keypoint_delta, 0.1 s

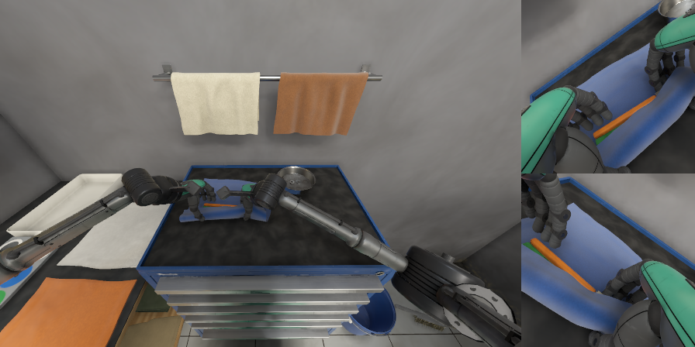R -51 451 385, -21 98 1, -18 -5 98, 41, tips 15 18 124, 21 74 126, 4 76 125, -12 70 122, -28 71 109. L -170 421 369, 20 98 2, -18 6 -98, 62, tips 15 -8 124, 21 -85 125, 4 -86 125, -13 -85 121, -28 -88 109. Base. Head 0 36. Camera 578, 0 61 79, 100 0 0

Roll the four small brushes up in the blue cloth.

R500500500499500505501501496t500500500i500499500m500500500r500500500l500500500 L500508497500500504499501495t500499500i500500500m500501500l500500500 B500500500 E499500
